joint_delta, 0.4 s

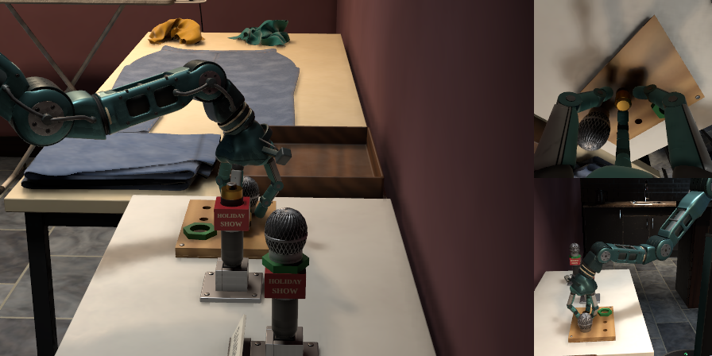R joints -4 39 63 -8 -63 -168, 654 29 44, -1 0 -100, -99 12 1, 35, tips 0 -26 152, 23 13 152, -22 13 152. Torso joints 662. Base. Camera 157 -1304 605, 35 87 -33, 93 -37 1

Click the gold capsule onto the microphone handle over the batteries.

R500499502500501500491t500504500i496498500m504497500 B500500500
